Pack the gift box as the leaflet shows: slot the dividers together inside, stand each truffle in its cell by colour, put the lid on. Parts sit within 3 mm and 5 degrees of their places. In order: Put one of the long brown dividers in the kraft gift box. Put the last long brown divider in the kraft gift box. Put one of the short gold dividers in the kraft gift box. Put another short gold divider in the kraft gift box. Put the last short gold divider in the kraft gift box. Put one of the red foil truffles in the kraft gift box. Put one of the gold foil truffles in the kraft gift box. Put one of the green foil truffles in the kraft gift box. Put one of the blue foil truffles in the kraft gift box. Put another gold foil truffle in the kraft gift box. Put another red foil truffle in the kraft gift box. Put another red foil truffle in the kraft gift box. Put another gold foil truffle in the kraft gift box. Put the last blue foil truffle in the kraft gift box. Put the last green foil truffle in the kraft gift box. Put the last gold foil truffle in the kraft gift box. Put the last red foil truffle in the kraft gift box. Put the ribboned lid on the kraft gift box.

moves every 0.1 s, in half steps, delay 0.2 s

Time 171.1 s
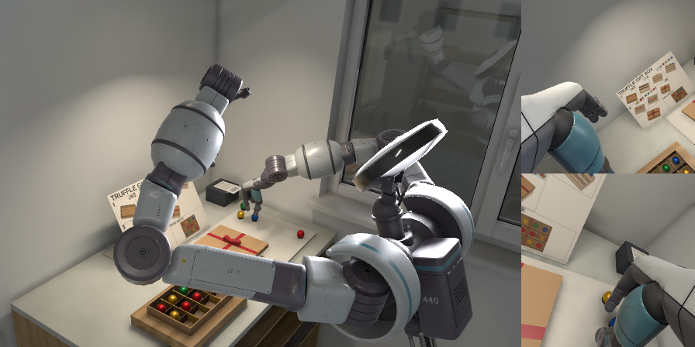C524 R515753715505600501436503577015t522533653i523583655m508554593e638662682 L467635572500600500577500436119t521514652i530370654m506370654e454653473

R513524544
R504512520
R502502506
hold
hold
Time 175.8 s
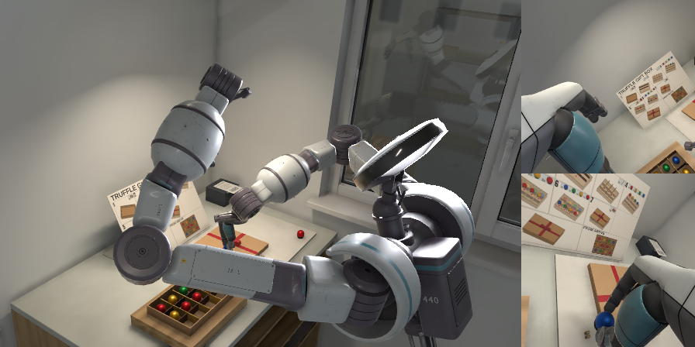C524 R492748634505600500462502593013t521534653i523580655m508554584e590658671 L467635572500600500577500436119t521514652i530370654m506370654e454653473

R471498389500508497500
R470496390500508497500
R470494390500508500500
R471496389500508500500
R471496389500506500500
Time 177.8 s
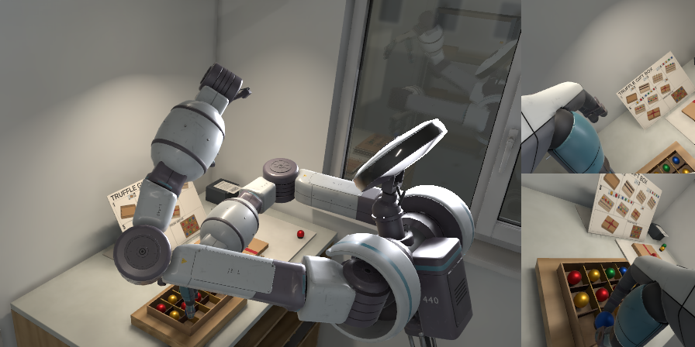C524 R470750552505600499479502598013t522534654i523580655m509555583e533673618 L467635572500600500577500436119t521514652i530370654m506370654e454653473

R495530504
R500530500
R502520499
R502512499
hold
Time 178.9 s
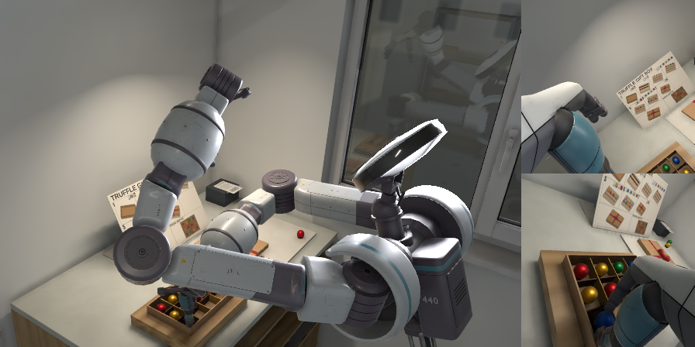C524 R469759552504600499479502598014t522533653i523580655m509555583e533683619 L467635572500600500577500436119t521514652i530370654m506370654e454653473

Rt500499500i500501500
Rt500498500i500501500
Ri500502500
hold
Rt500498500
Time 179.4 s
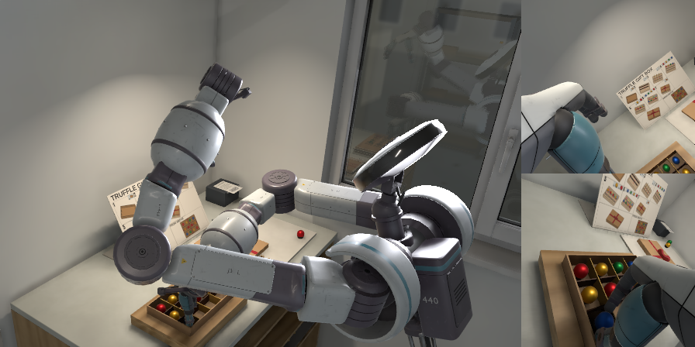C524 R469759552504600499479502598016t522532654i523581655m509555583e533683619 L467635572500600500577500436119t521514652i530370654m506370654e454653473

hold
Ri499502500
hold
Rt500498500
Rt499504500i500499500m500499510
Rt500504499i501496499m500499509
Rt500505499i501495499m500500503
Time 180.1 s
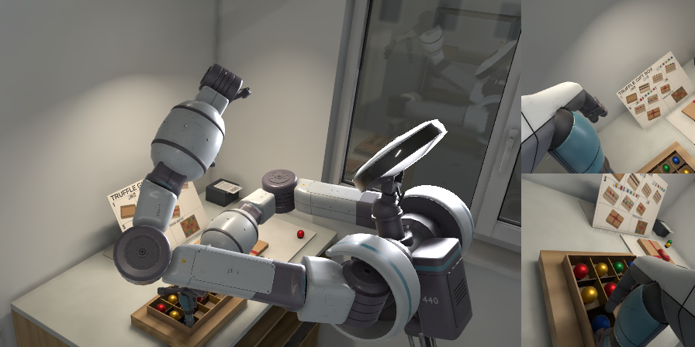C524 R469759552504600499479502598017t522531653i523582655m509555583e533683619 L467635572500600500577500436119t521514652i530370654m506370654e454653473

Rt500504499i501495499m500500497
Rm500500496
Rt499499501i499503501m500500504
Rt500500501i500501500m500500504
Rt500499501i499504501m500500503
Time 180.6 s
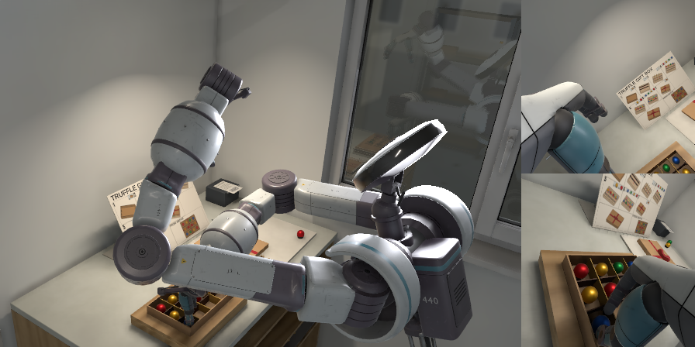C524 R469759552504600499479502598008t522537652i524577654m509554588e533683619 L467635572500600500577500436119t521514652i530370654m506370654e454653473

Rm500501502
R500488503t500499500
R501468507
R506456529
R512460562
R516474593501498502500e543434571
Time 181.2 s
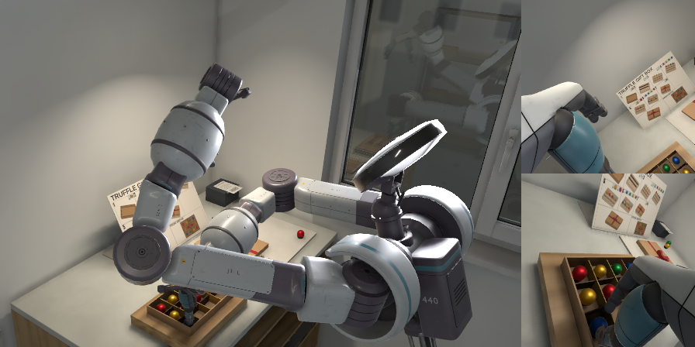C524 R469756553504600499479502598012t522535653i523581655m509555593e534681620 L467635572500600500577500436119t521514652i530370654m506370654e454653473

R519490609501496502500e547404567
R520498613e555420571
R520502613498498501500
R521504612498498501500
R520500616501498502500
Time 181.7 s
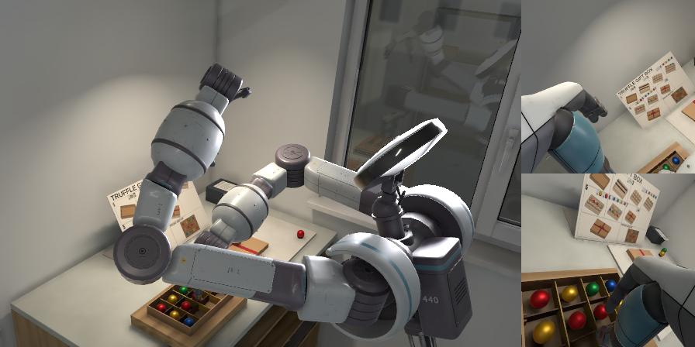C524 R473750576502600499477501597013t521535653i523581655m509555593e544664636 L467634572500600500577500436119t521514652i530370654m506370654e454653473

R521502614501496502500
R520502613
R520502613501498502500
R520504613501498502500
R520502613501496502500
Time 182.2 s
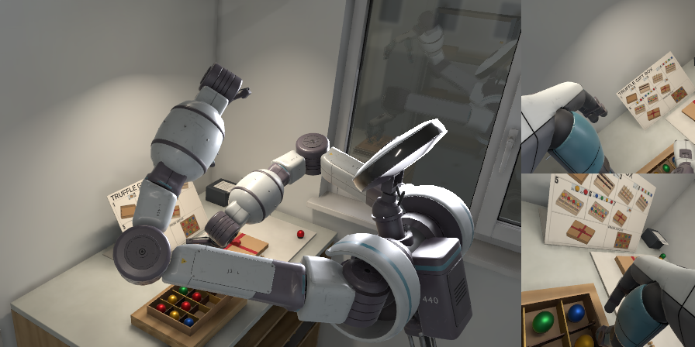C524 R479751605501600499474501597013t521535653i523581655m509555593e563662655 L467635572500600500577500436119t521514652i530370654m506370654e454653473

R523502613e581506552
R521502614500498503500e585512550
R520504613500498503500
R520502613
R521504612501496502500
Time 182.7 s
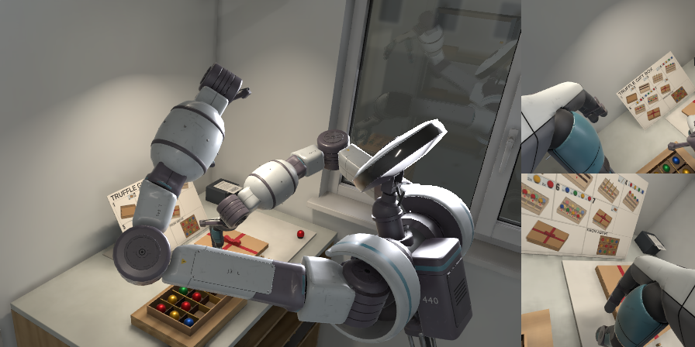C524 R484752635500600500472501596013t521535653i523581655m509555593e583662668 L467635572500600500577500436119t521514652i530370654m506370654e454653473

R520502613
R520502613501498504500
R520502613501498504500
R521504614e558500517
R520504613501496502500e553498514
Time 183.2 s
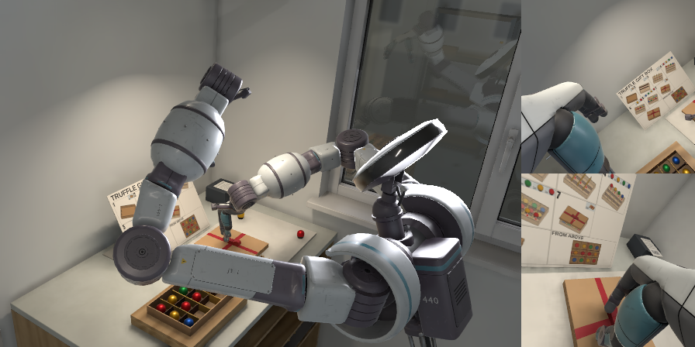C524 R490752664499600500470500595013t521535653i523581655m509555593e602663676 L467635572500600500577500436119t521514652i530370654m506370654e454653473

R521502612e551502512
R520502613501498504500e547504510
R520502613501498504500
R520504613501496504500
R521502614
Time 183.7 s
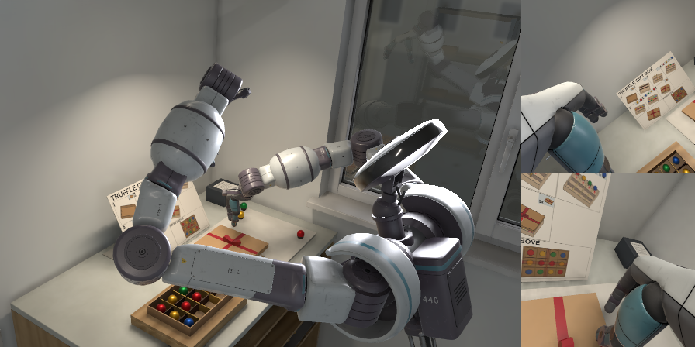C524 R495753694498600500467499594013t521535653i523581655m509555593e615664679 L467634572500600500577500436119t521514652i530370654m506370654e454653473

R520502613501498502500
R520502613501498502500
R519504611503496503500
R519504611e506510501
R519508609503498503500e497510500
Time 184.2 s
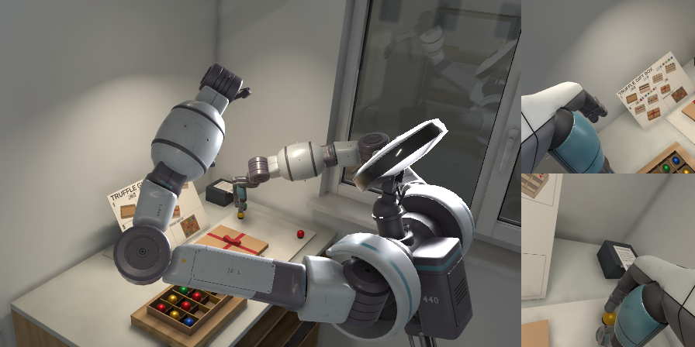C524 R501754723497600500465499594013t521535653i523581655m509555593e622667681 L467634572500600500577500436119t521514652i530370654m506370654e454653473

R517512603
R514518584
R507516559
R504512533501500502500
hold
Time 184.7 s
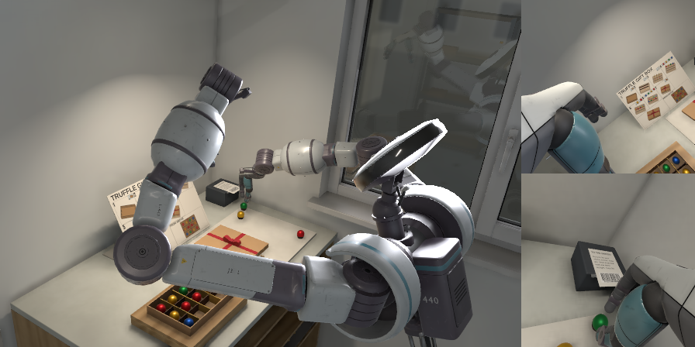C524 R506757750496600500463498593013t521535653i523581655m509555593e620671681 L467635572500600500577500436119t521514652i530370654m506370654e454653473

R500500500501500502500
R499500498
hold
R496508498t500497500i500503500
R493520495t500494500i499506500
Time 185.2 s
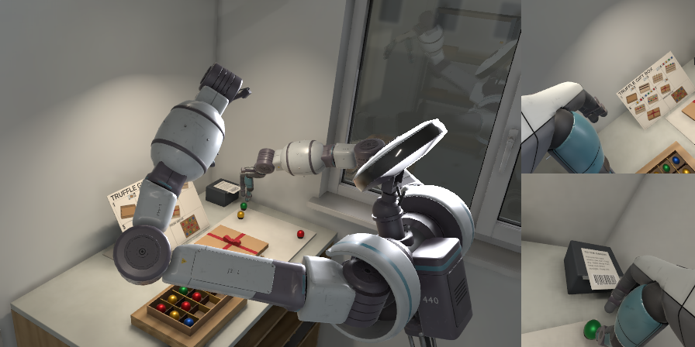C524 R507758754495600501463497593013t521535653i523581655m509555593e619672680 L467634572500600500577500436119t521514652i530370654m506370654e454653473

R494530492t500494500
R496534495
R499532498
R500528500
R499520498
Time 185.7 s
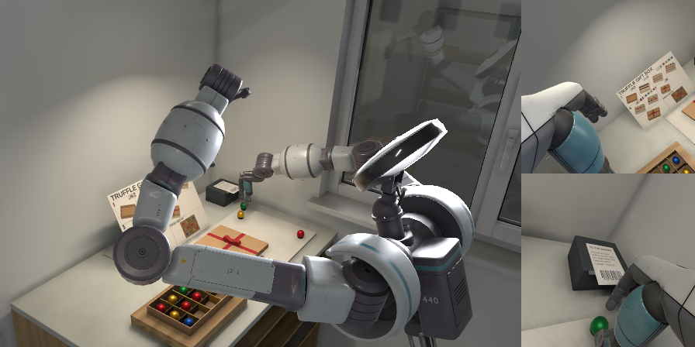C524 R506763753495600501463497593021t521529653i522587655m509555593e618675680 L467635572500600500577500436119t521514652i530370654m506370654e454653473

hold
hold
hold
hold
Rt500505500i501495500
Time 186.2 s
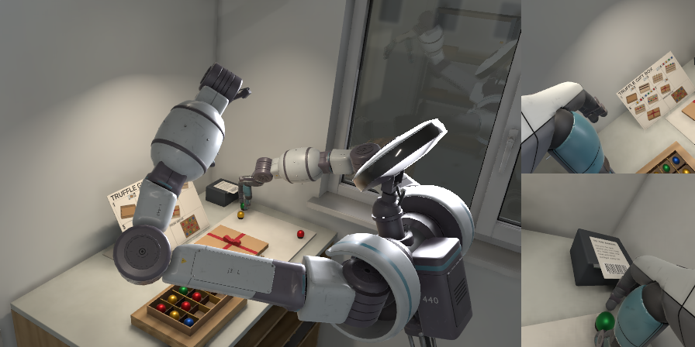C524 R506768753495600501463497593022t521529653i522587655m509555593e617677680 L467634572500600500577500436119t521514652i530370654m506370654e454653473

Rt500506500i501494500
Rt500506500i501494500
Rt500505500i500494500
Rt500501499i500497499
Rt500504499i500494499m500499497
Rm500499496
Rt501506499i501495499
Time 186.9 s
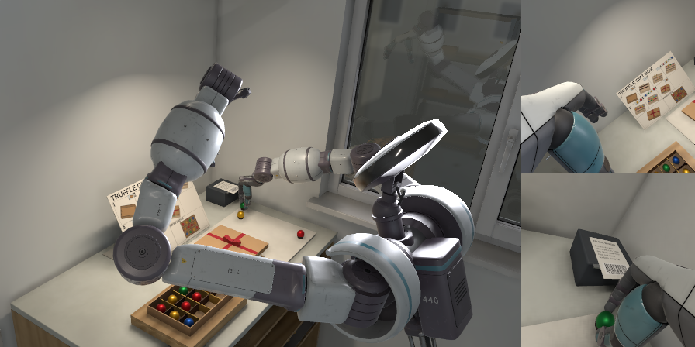C524 R506767753495600501463497593014t521534654i523581655m509555593e617677680 L467635572500600500577500436119t521514652i530370654m506370654e454653473

R500488500m500500496
R500468500
R499444493500498500500m500500496
R497428477499494498500e523458502
R494432451499488498500m500500497e531456503
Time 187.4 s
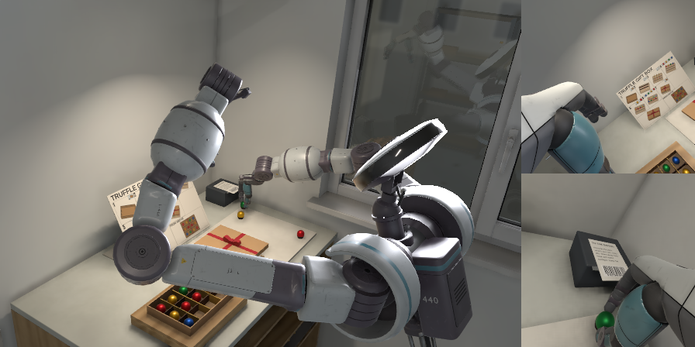C524 R506765754494600501463497593013t521534653i523580655m509554587e617676680 L467635572500600500577500436119t521514652i530370654m506370654e454653473

R490452421500480500500e535464505
R486480398500476500500e535482505
R484490389499474498500e531488503
R484498389499474498500e523492502
R484496389497472500500e524490501
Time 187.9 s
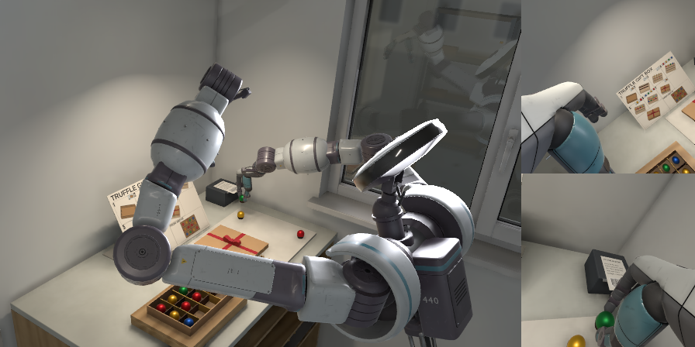C524 R503751738494600501451496587013t521534653i523580655m509554584e626667681 L467634572500600500577500436119t521514652i530370654m506370654e454653473

R484498389497472500500e518492500
R486496388497472500500e508494501
R483496387497472500500e506496501
R484498389497474500500e500496500
R484496389497474500500e494496499
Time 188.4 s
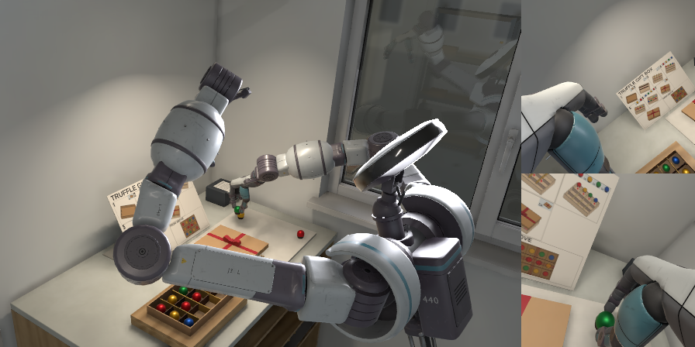C524 R499750709495600500432497573013t521534653i523580655m509554584e631665682 L467634572500600500577500436119t521514652i530370654m506370654e454653473

R484496389497472500500e492496499
R483498387499472498500e486496499
R483498387500472500500e483496498
R483496387498474501500e480496498
R484498389497474500500e477494498
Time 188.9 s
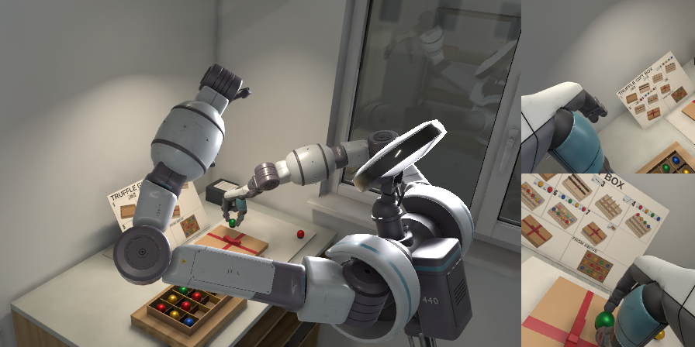C524 R495749680496600498416497554013t521534653i523580655m509554584e629664681 L467634572500600500577500436119t521514652i530370654m506370654e454653474

R486496391497474500500e471494496
R484496389499472498500e468492495
R484498389499472498500e458494493
R484498389497474500500e454494491
R486498391498474501500e453494490
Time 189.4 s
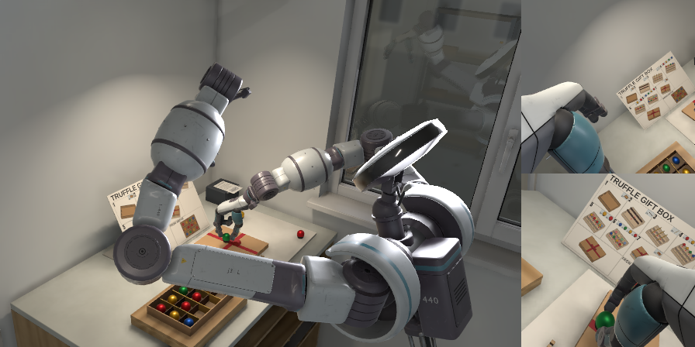C524 R490748651496600497406497533013t521534653i523580655m509554584e622662680 L467634572500600500577500436119t521514652i530370654m506370654e454653473

R484494389498472501500
R484496389500472500500
R484496389499474498500
R484496389499474498500e438494481
R484496389498474501500e440492480
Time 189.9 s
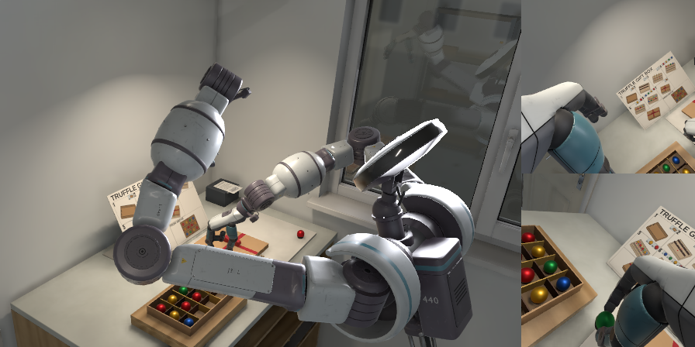C524 R486747622497600496400497509013t521534653i523580655m509554584e609661678 L467634572500600500577500436119t521514652i530370654m506370654e454653473

R484496389498472501500e437490477
R486496390498472501500
R484496392500474500500
R484500389499476498500
R485506393497480500500e427502461
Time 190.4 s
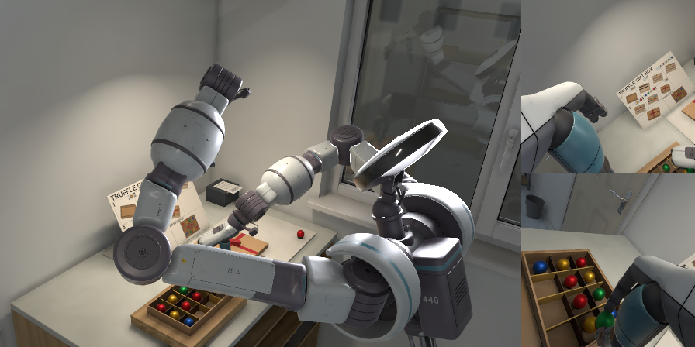C524 R482746593498600496401497485013t521534653i523580655m509554584e592659672 L467635572500600500577500436119t521514652i530370654m506370654e454653473

R486512400498484501500
R488516419498490501500
R493516444
R498512468
R500506487
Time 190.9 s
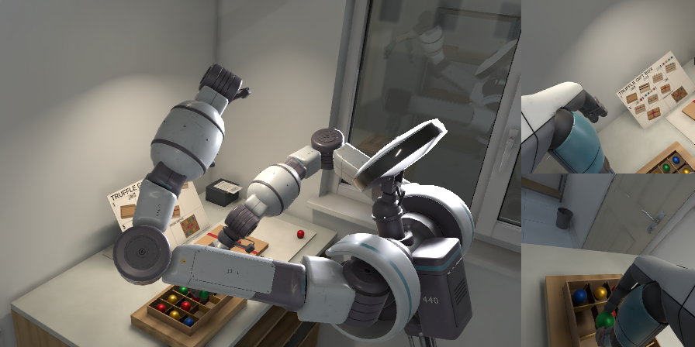C524 R477748567499600495405498469013t521534653i523580655m509554584e574661662 L467635572500600500577500436119t521514652i530370654m506370654e454653473

hold
hold
hold
R494514499
R490528500503500500500
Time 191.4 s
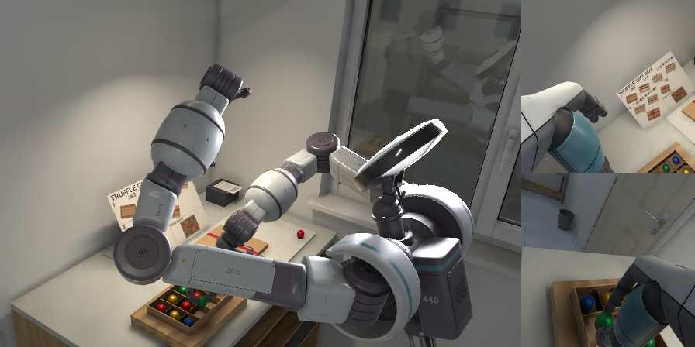C524 R477750563499600495405497469013t521534653i523580655m509554584e571663661 L467634572500600500577500436119t521514652i530370654m506370654e454653473

R493534501
R496530501
R498526501
R500522500
R502514499
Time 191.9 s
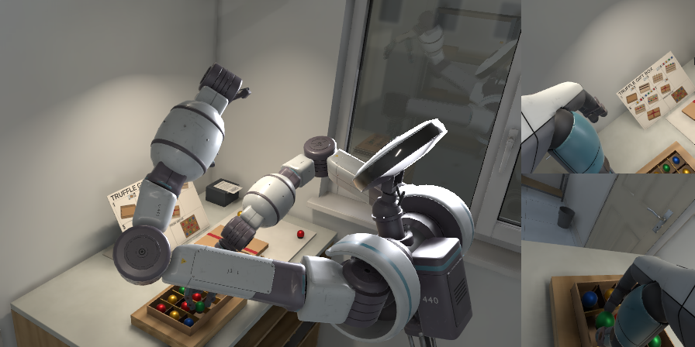C524 R476756563499600496405498469013t521534653i523580655m509554584e569667660 L467635572500600500577500436119t521514652i530370654m506370654e454653473

hold
hold
hold
Rt500503499i500497499
Rt501500500i500499500
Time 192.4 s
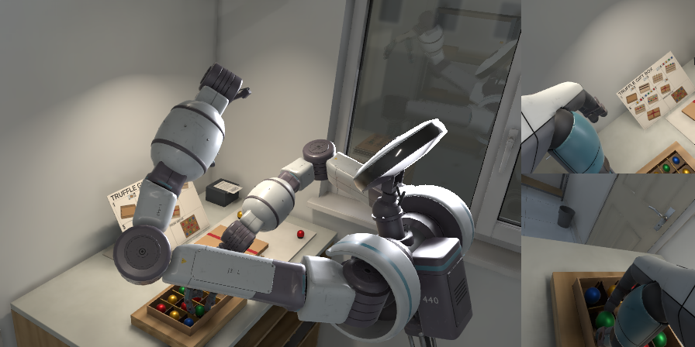C524 R476759563499600496405497468013t521534653i523580655m509554584e569670660 L467635572500600500577500436119t521514652i530370654m506370654e454653473

Rt500499500i500501500
Rt500499500
Rt500499500i500501500
Ri500501500
Ri500502500m500500502
Rt500501500m500500503
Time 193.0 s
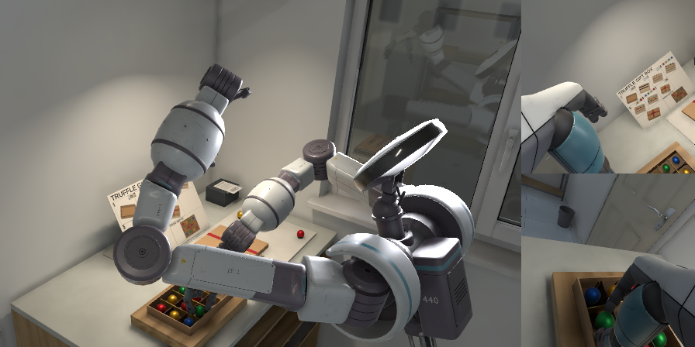C524 R476759563499600496405497469015t522532653i523582655m509554584e569670660 L467635572500600500577500436119t521514652i530370654m506370654e454653473

hold
hold
R500496500
R501478504
R501458514500502500500m500500502
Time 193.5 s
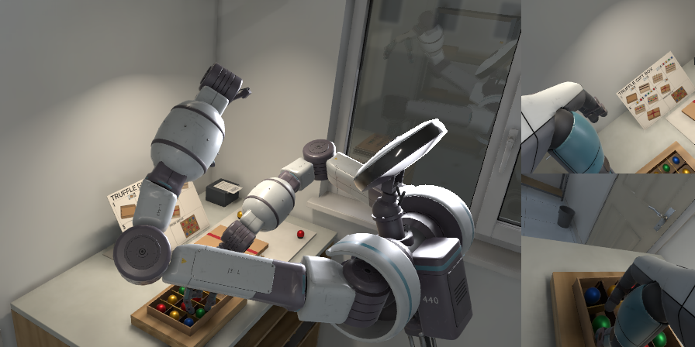C524 R476759563499600496405497469016t522533653i523583655m509554586e569670660 L467635572500600500577500436119t521514652i530370654m506370654e454653473

R507454546500506500500m500500503e534456519
R513464580500512500500m500499504
R515480607500516500500m500500503
R517496615499518498500m500500503
R516504618500518497500
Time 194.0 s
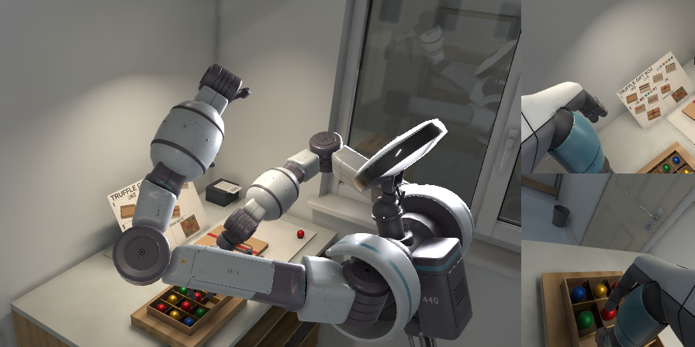C524 R477751572498600496404497473015t522533653i523584655m509554589e576662664 L467634572500600500577500436119t521514652i530370654m506370654e454653473

R518504617502518499500e575494535
R517504615500518500500e575492532
R517502615500518500500m500501501
R518504617502518499500
R518504617502518499500
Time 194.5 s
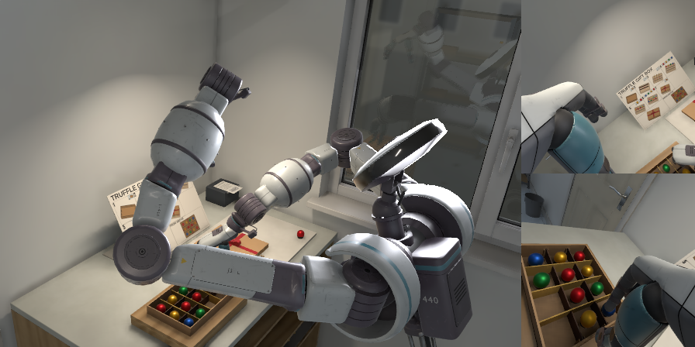C524 R482751602498600496401497489015t522533653i523584655m509554592e596661674 L467635572500600500577500436119t521514652i530370654m506370654e454653473

R518504617500518500500e562496516
R516502618500518500500
R515502617502518499500
R517506615502518499500
R517504615500518500500
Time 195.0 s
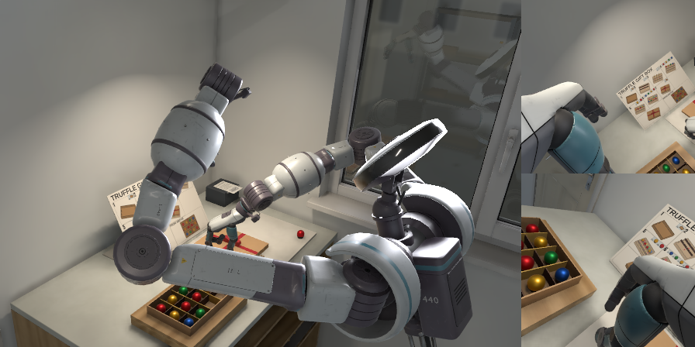C524 R487751633497600496400498505016t522533653i523584655m509555593e614661679 L467634572500600500577500436119t521514652i530370654m506370654e454653473

R518504617501518502500e545500507
R518504617501520502500e538500505
R518502617502520499500e531498503
R516502618502518499500
R517504615502518499500
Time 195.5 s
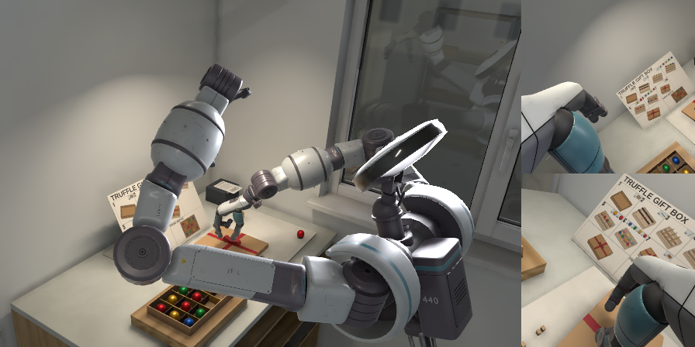C524 R492753663497600496402498521016t522533653i523584655m509555593e625662681 L467635572500600500577500436119t521514652i530370654m506370654e454653473

R517506615500518500500
R515502617501518502500e517504502
R518504617501518502500e511502501
R518504617502518499500
R518504617502518499500
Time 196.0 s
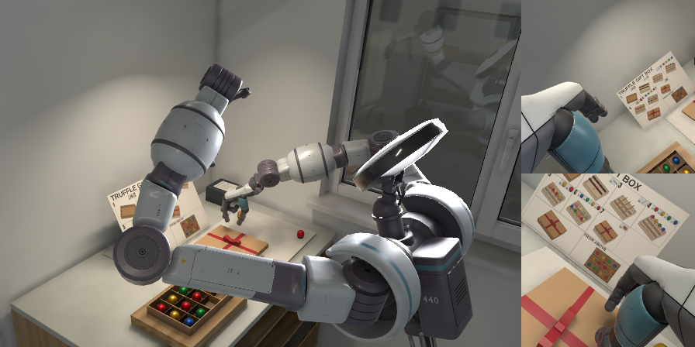C524 R496753694497600497407498537016t522533653i523584655m509555593e631664681 L467635572500600500577500436119t521514652i530370654m506370654e454653473

R515506614503516500500
R514512610503514500500
R514518600501510502500e484516500
R512518575501506502500
R508514551
